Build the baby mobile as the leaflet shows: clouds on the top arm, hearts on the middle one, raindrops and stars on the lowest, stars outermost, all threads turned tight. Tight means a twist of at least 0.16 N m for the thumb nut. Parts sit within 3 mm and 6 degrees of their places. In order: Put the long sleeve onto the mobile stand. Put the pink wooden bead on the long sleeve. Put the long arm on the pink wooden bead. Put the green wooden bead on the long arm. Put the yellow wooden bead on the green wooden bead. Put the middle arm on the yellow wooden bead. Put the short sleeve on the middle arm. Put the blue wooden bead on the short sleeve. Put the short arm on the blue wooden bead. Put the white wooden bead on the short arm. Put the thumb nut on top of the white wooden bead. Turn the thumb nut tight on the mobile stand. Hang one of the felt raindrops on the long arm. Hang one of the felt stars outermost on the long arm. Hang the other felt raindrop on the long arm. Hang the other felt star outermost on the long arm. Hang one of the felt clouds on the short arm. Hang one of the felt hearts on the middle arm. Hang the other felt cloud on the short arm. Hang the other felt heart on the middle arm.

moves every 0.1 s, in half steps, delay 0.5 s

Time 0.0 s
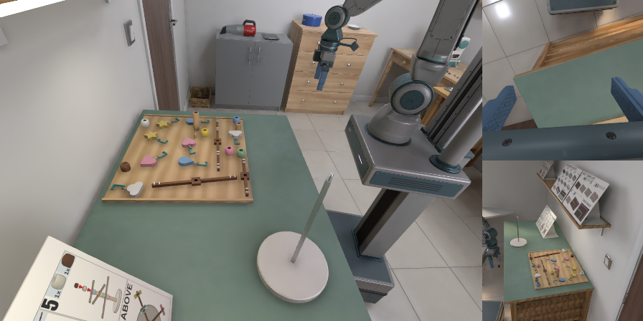C540 R584591486501600500484500401110e642480446

hold
B505500506
B518500520
B534501539
R493502499 B546502553
B551503558
B547502553
B537502541
B521501523
R504498501
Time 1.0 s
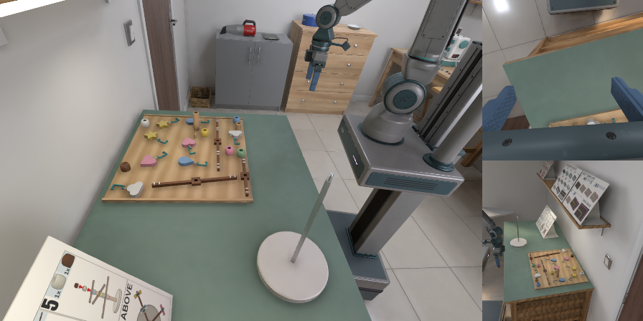C540 R567591480500600500494500400110e630480445

R506498503
hold
hold
hold
hold
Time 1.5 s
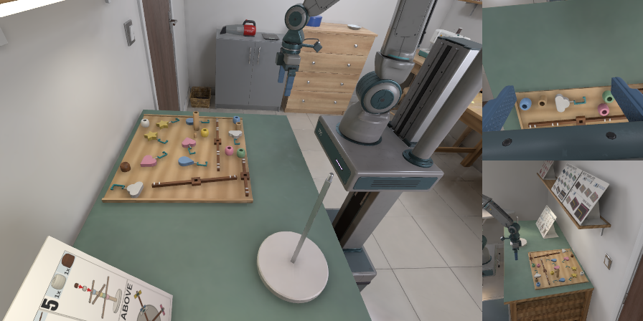C540 R546592469501600500507500400110e613480443

hold
R500510500e500510500
R500524500e500526500
R500534500e500536500
R500530500e501532499
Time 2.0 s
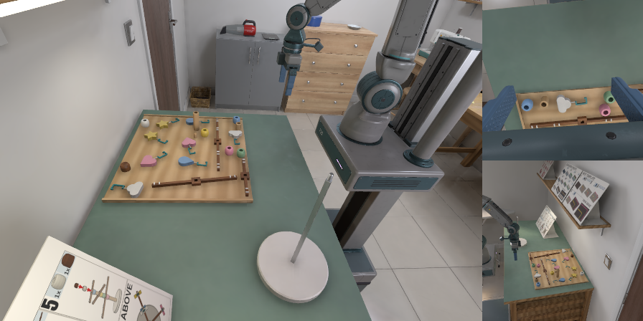C540 R547591469501600500506500400110e613480443

R500516500e501518499
hold
hold
hold
hold
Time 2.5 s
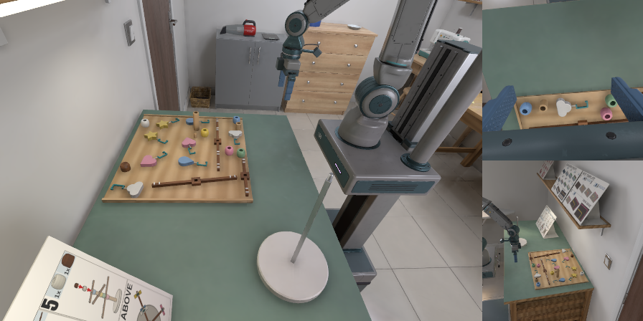C540 R547597469501600500506500400110e613485443

R487494501497510503489
R473486504493524504469
R452482508489542506500
R432480511484556507483
R415484514479568507500
R407492514475576508488
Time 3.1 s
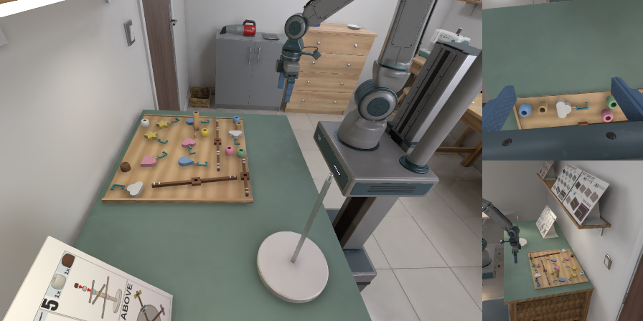C540 R547598469500600500505500400110e613487443

R401502514472580506500
R400510515469580503493
R398518517466578500500
R398524517463578497495
R400528515462576493500e411542527
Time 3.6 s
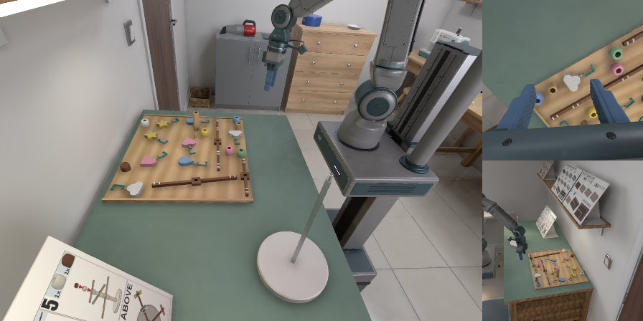C540 R530594472492599488458485410050e604488445

R398532514459574490500e411548527
R397536513458572489500
R397540515455572486500
R398546517453570484500
R401552514452566483500
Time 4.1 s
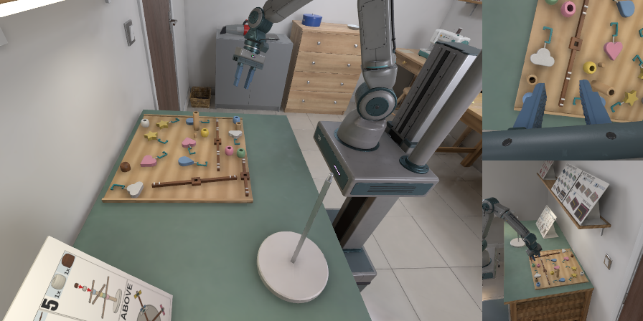C540 R501599477476592469408468476038e578497454

R418564508459552484500
R438572503470536487500
R465562499483520494500
R484542496493508499500
R497520497
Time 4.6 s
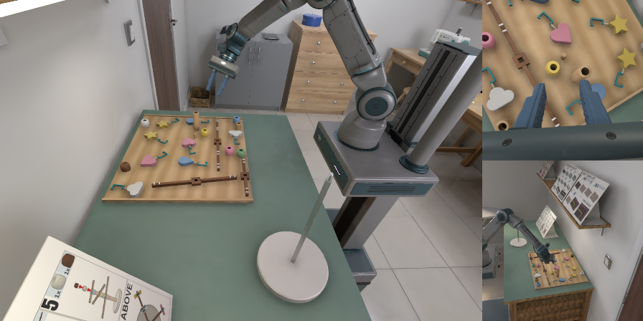C540 R474610481463580453413487547038e555515464

R499508499501502501500
hold
hold
R497510494
R493524487
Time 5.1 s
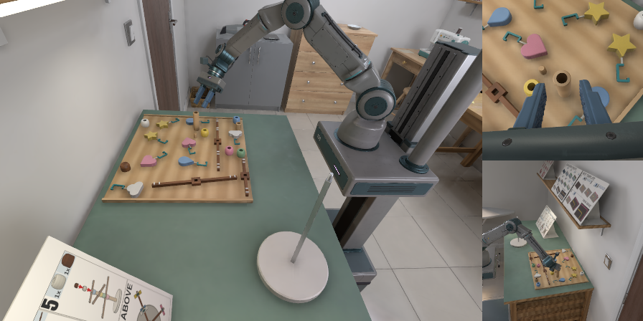C540 R465623481459575448422501563038e547526469

R486538480
R482544476
R484538479
R492526486
R497510494
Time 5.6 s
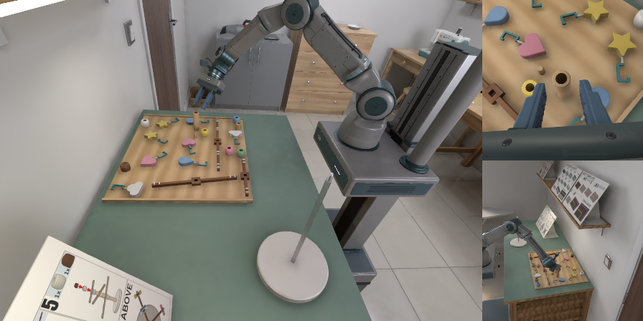C540 R464625480458575449423500564038e546527469

R500502500
R500500503
R500500503500500500462
R500500500
hold
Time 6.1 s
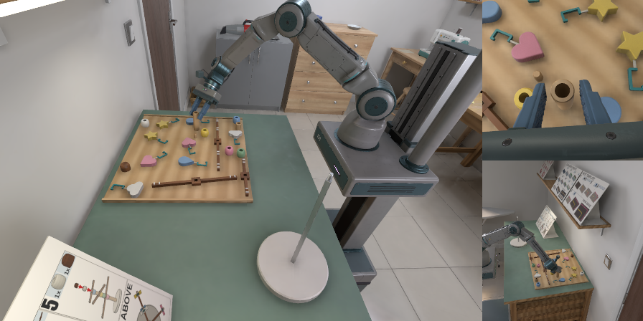C540 R461634476458575449423500563038e542533468

hold
hold
hold
R500484500
R500466500
R501446499
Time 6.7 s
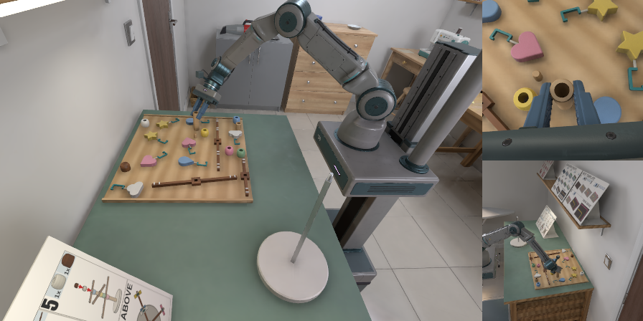C540 R461634476458575449423500563023e542533469

R503430497500498500500
R508408486501494499500
R517392469504490499500
R531396443507482499500
R545408421510474496500
R554418407510470496500
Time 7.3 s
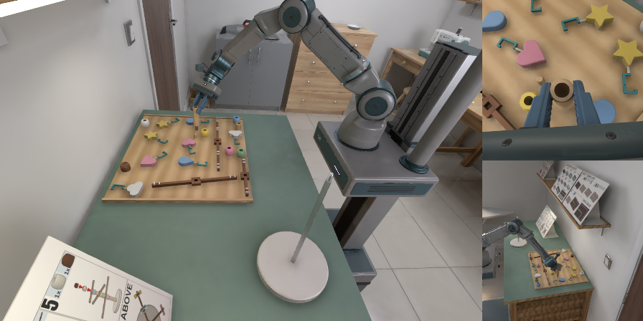C540 R461624476458575449423500563023e545527467

R557422398510468496500
R559426395507466496500
R559430393507466496500
R561434391506466494500
R564438388504466496500
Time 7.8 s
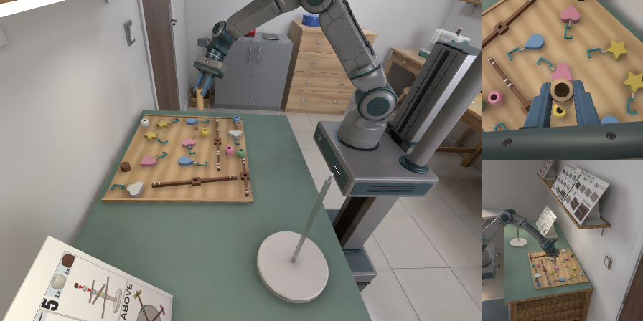C540 R468600462467579448414498551023e555513457

R564442388503466497500
R564444385501464496500
R565448384500466494500
R565452384499466496500
R567454383497466497500
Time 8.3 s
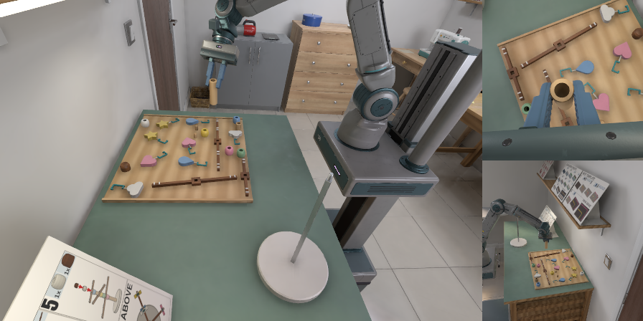C540 R484581434486583446403498523023e570500445

R567456383497466497500
R565456381494468497500
R565458381493468496500
R567458383492468497500
R567460383490468496500
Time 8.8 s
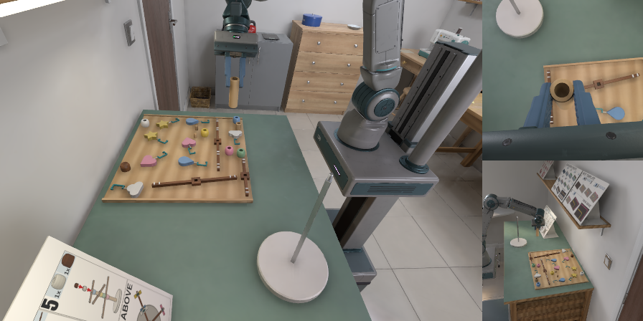C540 R501567403506584446400501491023e582494437

R567460383490468496500
R564462383489470497500
R561480388489476497500
R557498398492482497500
R540510426496490499500
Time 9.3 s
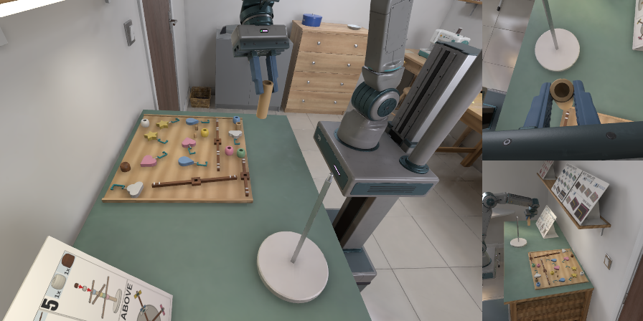C540 R520554368526580446409502459023e587493430

R523516455497496500500
R510512482
hold
hold
R499498501
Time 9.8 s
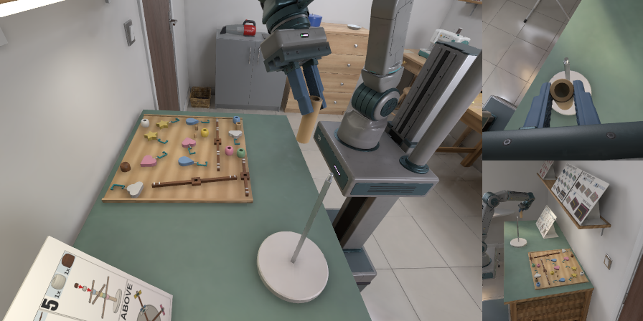C540 R535550340539575447419500441023e584495422

R500498500
R508500489
R517502475
R525502460
R530502453
R525504460
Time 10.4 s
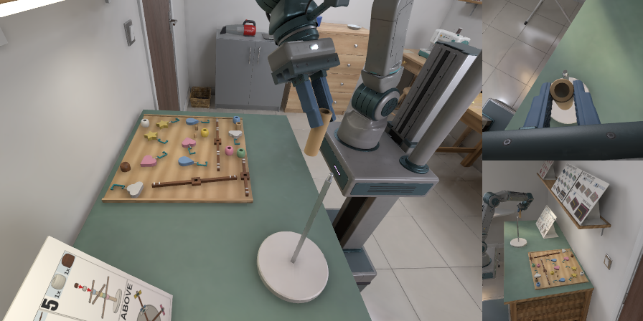C540 R536552338539575446419500441023e584495421

R517504472
R507502487
R503502497
R501500501
hold
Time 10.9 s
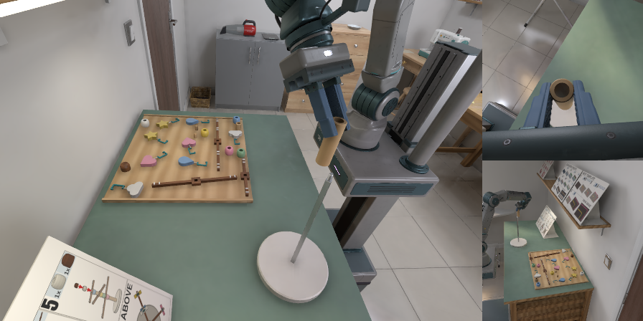C540 R542552329539575447419500441023e585496418

hold
hold
R499500501
hold
hold
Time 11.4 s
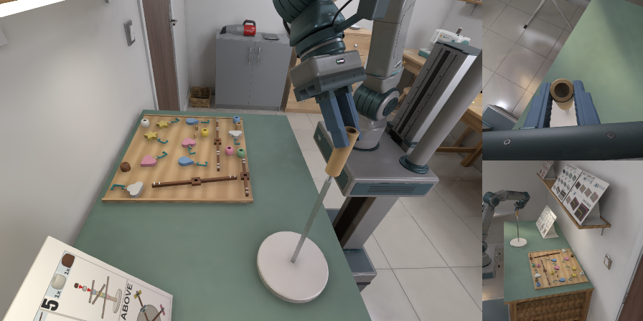C540 R544553326539575446419500441023e585496417

hold
R500502500
R500506500
R500510500
R500512500e506500494
R501510501
R501510501
R499510501
R499510501
